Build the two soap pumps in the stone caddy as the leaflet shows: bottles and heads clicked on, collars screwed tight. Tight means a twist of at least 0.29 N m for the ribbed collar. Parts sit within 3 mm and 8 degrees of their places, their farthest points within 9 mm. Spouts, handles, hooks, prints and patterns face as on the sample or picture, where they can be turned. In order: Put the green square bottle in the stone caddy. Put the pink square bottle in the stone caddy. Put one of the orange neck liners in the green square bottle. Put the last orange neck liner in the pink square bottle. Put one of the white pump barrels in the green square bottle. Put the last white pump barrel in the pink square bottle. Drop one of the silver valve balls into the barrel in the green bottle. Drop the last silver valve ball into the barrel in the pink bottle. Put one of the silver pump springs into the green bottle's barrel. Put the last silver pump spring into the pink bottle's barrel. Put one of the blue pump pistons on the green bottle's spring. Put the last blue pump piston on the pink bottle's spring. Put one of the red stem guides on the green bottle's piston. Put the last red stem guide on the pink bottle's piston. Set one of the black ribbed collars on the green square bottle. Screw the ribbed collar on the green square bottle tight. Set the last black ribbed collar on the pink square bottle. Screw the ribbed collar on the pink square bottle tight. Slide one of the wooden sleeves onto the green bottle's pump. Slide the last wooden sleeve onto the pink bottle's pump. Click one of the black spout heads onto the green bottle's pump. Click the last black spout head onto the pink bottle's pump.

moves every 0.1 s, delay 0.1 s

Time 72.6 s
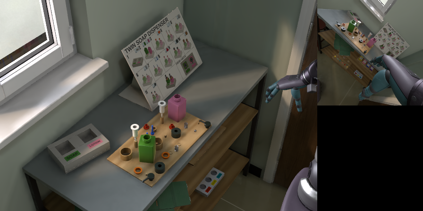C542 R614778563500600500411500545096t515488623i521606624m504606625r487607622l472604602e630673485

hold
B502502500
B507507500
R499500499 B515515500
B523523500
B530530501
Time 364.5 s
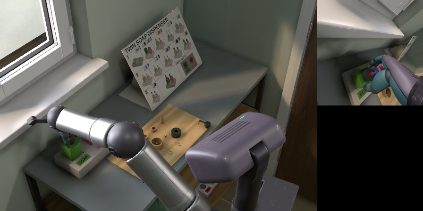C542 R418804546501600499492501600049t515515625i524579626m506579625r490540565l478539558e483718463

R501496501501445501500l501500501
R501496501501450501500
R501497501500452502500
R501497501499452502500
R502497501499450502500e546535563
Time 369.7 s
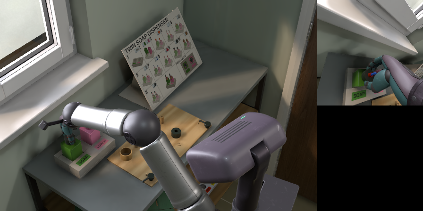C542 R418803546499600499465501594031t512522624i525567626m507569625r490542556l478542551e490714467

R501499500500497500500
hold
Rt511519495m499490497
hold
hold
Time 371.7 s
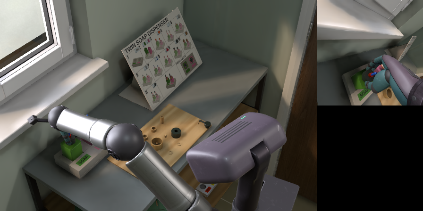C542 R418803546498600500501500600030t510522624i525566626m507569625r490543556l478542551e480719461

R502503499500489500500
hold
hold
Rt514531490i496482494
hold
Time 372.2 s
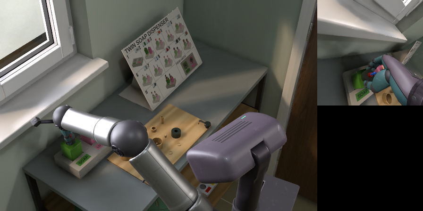C542 R418803547498600500489500599031t515522624i525567626m506568624r490543556l478542551e483717462

hold
R500501499t509519496i497489497m499493498
R500499499t502503500i500498500m500499500
Rt500498500i500502500m500502500
R501499499t501497500i501504500m500504500
R501494499t501493500i500510500m500508500r500499501l500499501
R502488500t501491500i499514499m500512500r500500503l500500503
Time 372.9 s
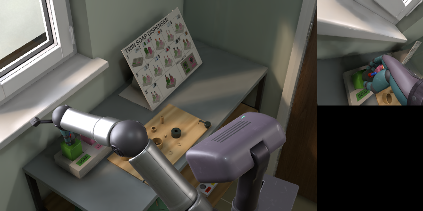C542 R418803546498600500490500599037t515519624i525570626m506572625r490543556l478542551e483717461

R502475500500500500500t500494500i499509499m500508500r500498506l500498505
R503465501t500498500m500503501r500499503l500499503
R513459504499499500500t500501500i500499500m500499500r500497504l501497504
R526461509500498500500m500499500r500498503l501499503
R543479514500496500500l501499503
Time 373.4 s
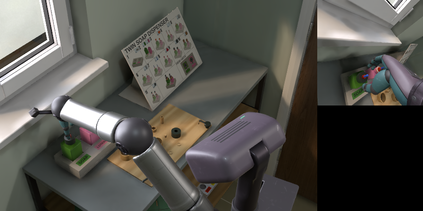C542 R420791547498600499489500599053t515513624i524580625m506580625r490540562l478539557e487714461

R555498518500493500500r500500502
R561512520500491500500l500500501
R564517521500490500500r500501502l500500501
R565518521500490500500
R565518521500489500500i499500500
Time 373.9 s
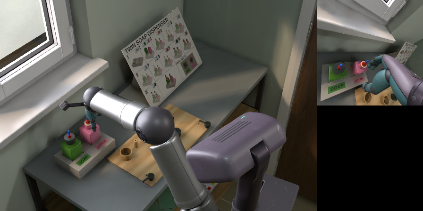C542 R443792555499600499478500598052t515513624i524580625m506580625r490540565l479539559e500706463

R564518521500489500500
R564518521500489500500
R565518521500489499500
R565518521501489499500
R565518521501489500500
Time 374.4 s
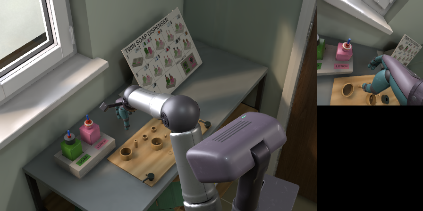C542 R471800564500600499463501593052t515513624i523580625m506580625r490540566l479539560e517704471

R565518521501489500500
R565518521500489500500e560512527
R565517521500489500500
R565518521500489500500
R564519520500490500500
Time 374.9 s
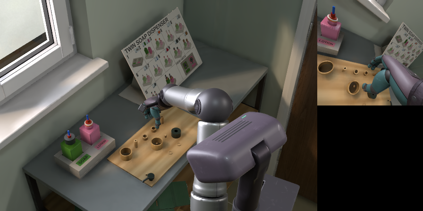C542 R498808573500600499448501585052t515513624i523580625m506580625r490540566l479539560e539707482

R556526518501492500500
R544532514501495500500
R527531508500497500500
R514525503
R505514500
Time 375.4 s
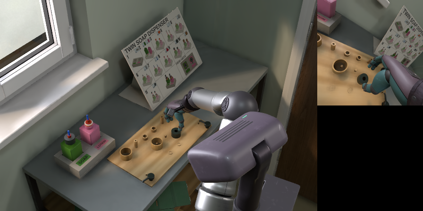C542 R517820580500600499440501580052t515513624i523580625m506580625r490540566l479539560e559717491

hold
R500502499501500500500
R500500499
hold
hold
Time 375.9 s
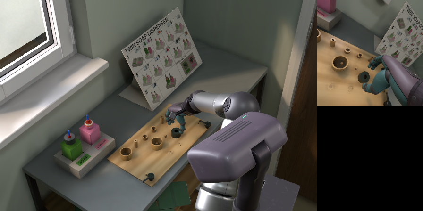C542 R518822580500600500440500580052t515513624i523580625m506580625r490540566l479539560e561719492

hold
hold
R499499499
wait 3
R500506499
R500512499
R500516498
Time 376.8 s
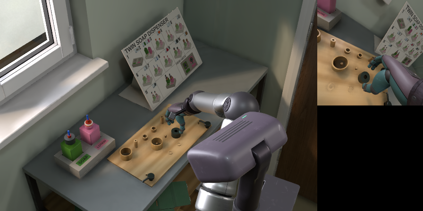C542 R518823580500600500440500580052t515513624i523580625m506580625r490540566l479539560e561720493

R500515499
R500512498
R500509499
hold
hold
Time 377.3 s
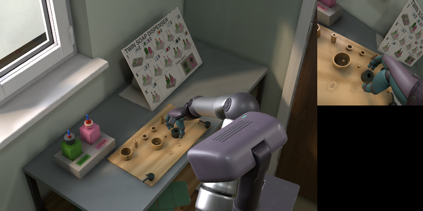C542 R518829580500600500440500580052t515513624i523580625m506580625r490540566l479539560e561722495

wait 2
Rt500505500i500495500m500495500
hold
Rt500505500m500495500
Rt500504500i500496500m500495500
Rt500504500i500496500m500495500
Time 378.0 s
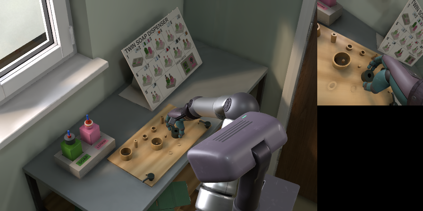C542 R518829580500600500440500580043t515517624i523575625m506575625r490540566l479539560e562723496

Rt500504500i500496500m500495500
Rt500504500i500496500m500495500
Rt500500499i500496500m500501500
Ri500496500m500501500
Rt500507499i500499500m500497499r500500499
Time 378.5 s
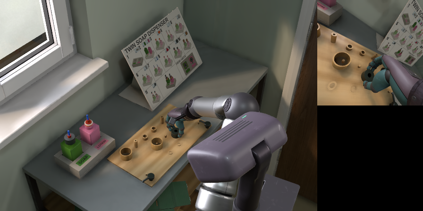C542 R518829580500600500440500580035t515520625i523570625m506570625r490540566l479539560e562723496

Rt501515498i500497499m500493498r500500497l501501498
Rt501512498i500498499m500494498
Rt501511498i499495499r500500497l501500497
Rt501512498i499494499m500493498r500500497l501500497
Rr500500497
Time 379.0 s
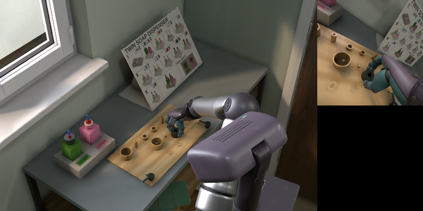C542 R518829580500600500440500580033t515522624i524571625m506570625r490540563l479539557e562723496

Rr500500497l500500498
Rt500513497r500500497l500500498
Rl500500498
Rt500514497r500501497l500501498
R500494499i499493498m500493498l500501498
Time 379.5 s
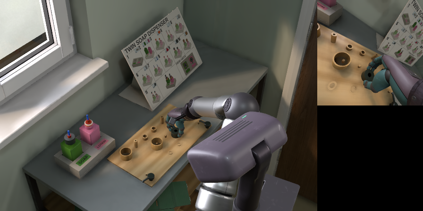C542 R518829580500600500440500580033t515522624i524570625m506570625r491540559l479539554e562723496

R498486498t501514497m500492498
R490474497500498500500r499501499l500501499
R479465495500494500500t501515497
R465463494500488500500r499501499l500501499
R454465492500482500500r500502499
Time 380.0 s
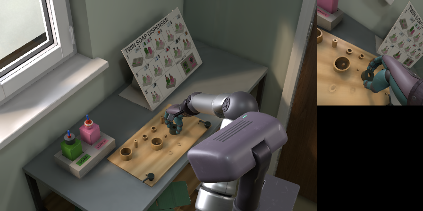C542 R515823580500600500438500579033t515522624i523570625m506570625r490542556l478541551e560719493

R447468491500478500500t501516496
R444469490500476500500m500491497
R445470490500476500500t501517496i499493498
R445470490500476501500
R446470490500475501500
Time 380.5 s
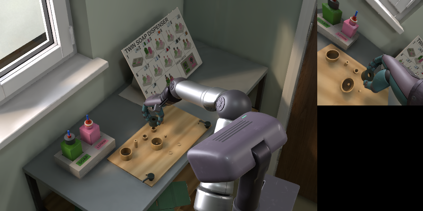C542 R493809576501600500417500556032t515522624i524570625m507570625r490543556l478542551e555718493

R446470490500475501500
R445470490500475500500
R445471490500476500500
R445471490500476500500
R446471490500476500500
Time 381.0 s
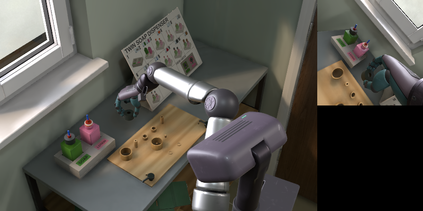C542 R470796573500600500403500523032t515523624i524570625m507570625r490543556l478542551e546723500

R446470490500475500500
R446471490500475500500
R444472489500477501500
R444477489500479501500
R455500491500485500500
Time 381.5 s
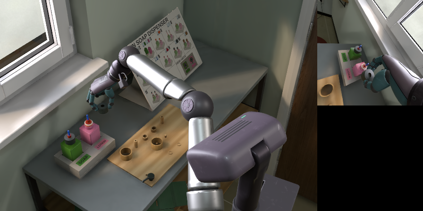C542 R446784569500600500401500487032t515523624i524570625m507570625r490543556l478542551e528732507

R470523493
R486533496500497500500
R495527498
R499516499
hold
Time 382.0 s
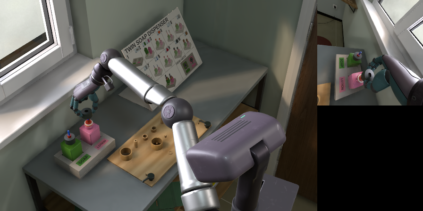C542 R433791567500600500404500474032t515523624i524570625m507570625r490543556l478542551e516741511

hold
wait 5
R502499499
hold
hold
hold
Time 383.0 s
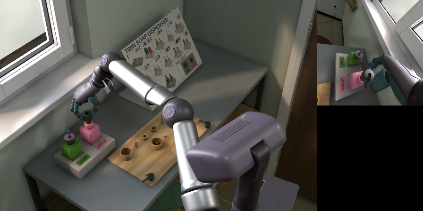C542 R433793567500600500403500474032t515523624i523570625m507570625r490543556l478542551e517741511

hold
R500499498
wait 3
R501503499502500501500
R502508498504500502500
R502511498
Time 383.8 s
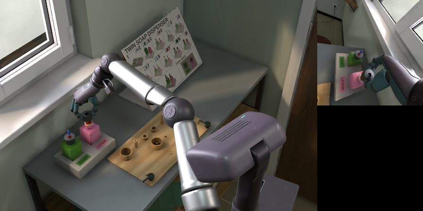C542 R433793567500600501404500474032t515523624i524570625m507570625r490543556l478542551e517741511

R502512498
R500509499
R500507499500501500500
R501505499500505500500
R501504499500510500500
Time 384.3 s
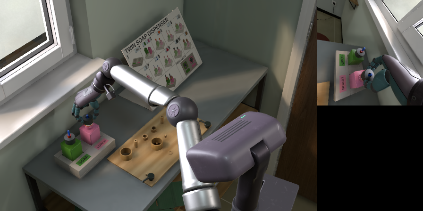C542 R433798567498600503403499474032t515523624i524570625m507570625r490543556l478542551e520740511

R501504499501513500500
R501503499501513500500
R500503498500510500500
hold
hold
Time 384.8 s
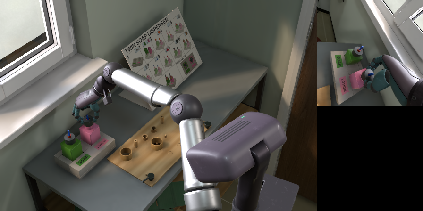C542 R434800567499600504400499490032t515523624i523570625m507570625r490543556l478542551e523736509

R501499499
hold
hold
R501499499501501500500t501516496i499493499m499490496
R500501499501505500500
R500502499501510499500
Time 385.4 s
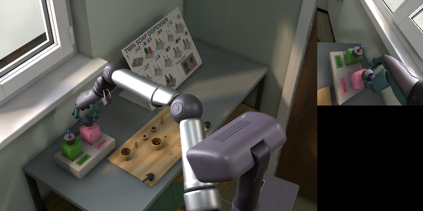C542 R434800567499600504400499492032t516522624i523570625m506570625r490543556l478542551e523735509

R500503499500516499500
R500502499500520500500
R501503499500523500500
R501503499501524500500
R501503499501525500500
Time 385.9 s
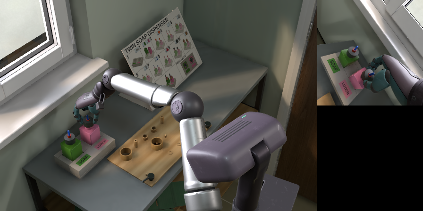C542 R433801567501600504402500518032t516522624i523570625m506569625r490543556l478542551e523729505

R501503499500525500500
R501502500500525500500
R501503500500525499500
R501503499500525499500
R501503499500525499500
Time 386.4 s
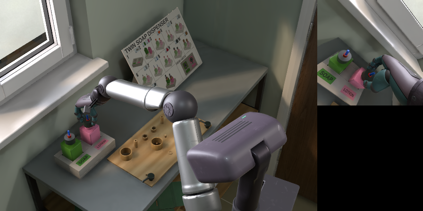C542 R433801567502600503414500552032t516522624i523569625m506569624r490543556l478542551e518721496

R501502499500525500500
R501502499500525500500
R501503499500525500500
R501503499500525499500t500517497m500492498
R501503499500525499500
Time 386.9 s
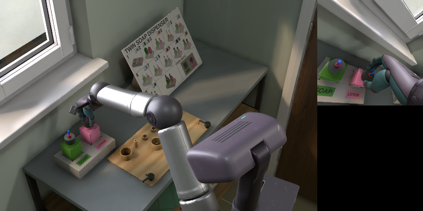C542 R433801567502600502439500579032t515522624i523569625m506569624r490543556l478542551e506716485

R501503500500525499500
R501503500500525499500
R502503500500525499500
R502503500500525499500
R502504500500525499500
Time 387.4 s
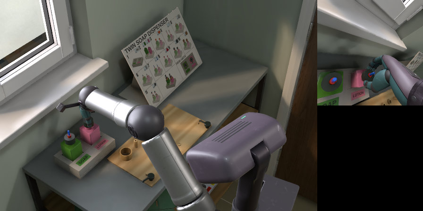C542 R433801567503600501471500596032t514522624i523569625m506570625r490543556l478542551e494717476

R502504499500525499500
R502503499500525499500
R501503499500526499500
R501504499499525499500
R502504499499524499500
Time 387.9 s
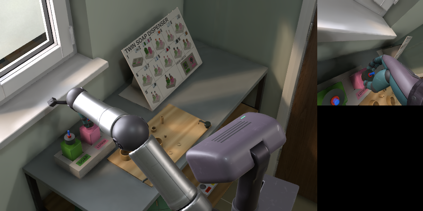C542 R433801567503600500507500600032t514522624i523569625m506570625r490543556l478542551e484722471

R502504499499521499500
R502504499500517499500
R502503499500512499500
hold
hold
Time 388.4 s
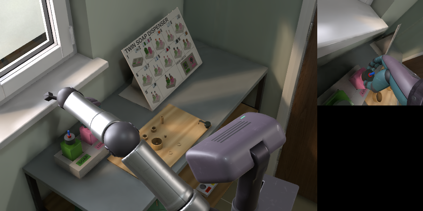C542 R433801567503600499533500594032t514522624i523569625m506570625r490543556l478542551e477728471

hold
hold
R501499500500500500500
Rt502517496
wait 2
Rt502515497
Rt501507499i500497500m500496499
Rt500499500i500501500m500501500
Rt500497500i500503500m500503500
Rt500496500i500505500m500505500
Rt500494500i500508500m500507500r500499502l500499501
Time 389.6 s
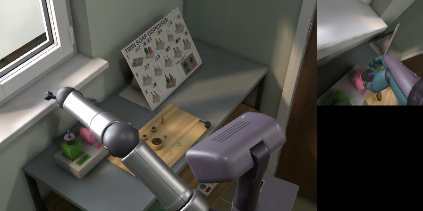C542 R433801567503600499534500594037t515519625i524571625m506572625r490543556l478542551e477728471

Ri500506500r500498506l500498505
Rt500497500r500498504l500499504
Rr500497504l501498504
Rt500501500r500498504l501499504
Rl501499504
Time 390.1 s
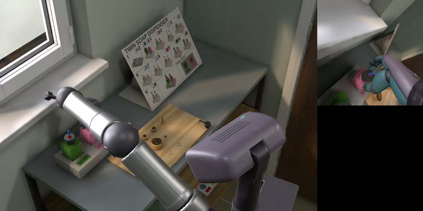C542 R433801567503600499534500594049t515514625i524578625m506578625r490540561l478539556e477728471

R501501499499493500500
R501503498499484499500r500500502
R501502498499469499500l500500501
R501499499500454500500r500501501
R501497500500445501500r500501501
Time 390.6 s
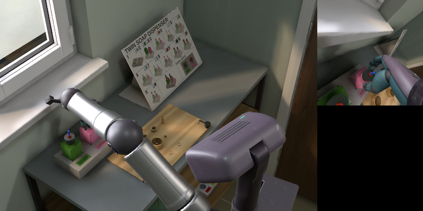C542 R433802567505600499512501599048t515515625i524578625m506578625r490539565l479539559e480725471

R501497500500442501500
R501497500501444501500
R501497500501448501500
R502497500501450501500
R502497500500450501500
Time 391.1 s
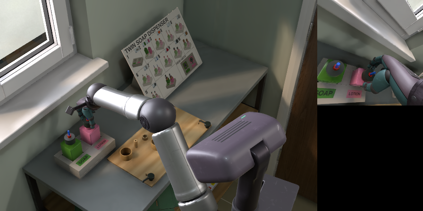C542 R434802567505600502436501577048t515515625i524578625m506578625r490540566l479539560e502716482

R502498500500446502500
R503499500499441502500
R503499500499437502500
R502499499499436502500
R502500499499445502500
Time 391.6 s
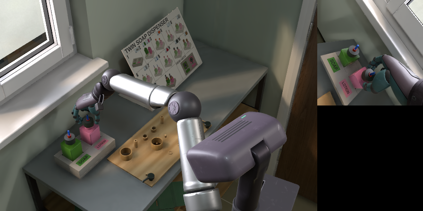C542 R434802567502600505400501505048t515515625i524578625m506578625r490540566l479539560e521728503

R501500499499458501500
R501500499499474501500
R501499498499487500500
hold
hold
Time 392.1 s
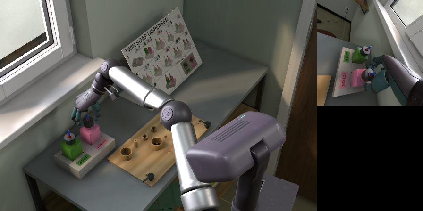C542 R434802567498600504409500458048t515515625i524578625m506578625r490540566l479539560e516746513

hold
R500498499498500499500t500503500i500498500m500498500
R499496499496499498500t500505500i500495500m500495500
Rt500505500
Rt500505500i500495500m500495500
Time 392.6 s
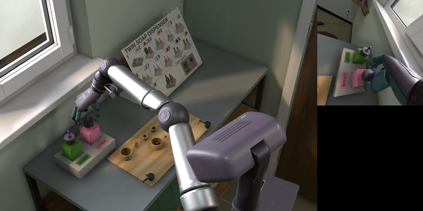C542 R434801567499600501410500457042t515518625i524575625m506575625r490540566l479539560e513748513

Rt500505500i500495500m500495500
Rt500499500i500495500m500495500
Ri500495500m500495500
Rt501506499i500499500m500499500
Rt501516497i499497499m500497499r500500498l500501498
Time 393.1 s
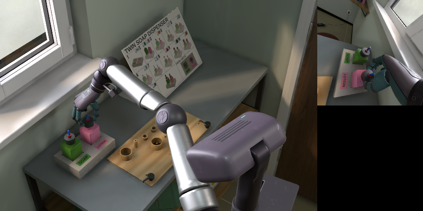C542 R433801566500600500410500456035t515519625i524569626m506569626r490540566l479539560e512749513

Rt502523495i499494498m500494497r500500497l501500497
Ri499492498m500492497l501501497
Ri499490498m500491497r500500497l501501497
Rr500500497
Rl500500498
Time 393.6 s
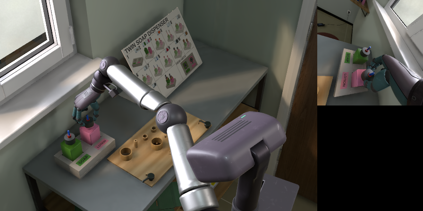C542 R434801567500600500410500456032t515523624i524570625m506570625r490540562l479540556e512749513

R499499498i499491498r500500497l500500498
hold
Rr500501497l500501498
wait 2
R500500497500505500500r499501499l500501498
R500501497500511500500
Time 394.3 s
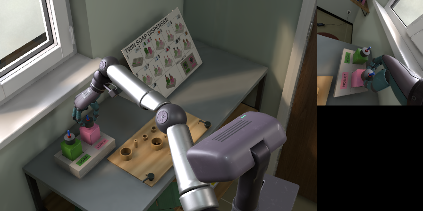C542 R433801567500600500410500457032t515522625i524569625m506569625r490541557l479541552e512749513

R501502498500521500500
R501504498500529500500t503520495r500501499
R501504499500538500500
R501504499500543500500
R501504499500545500500
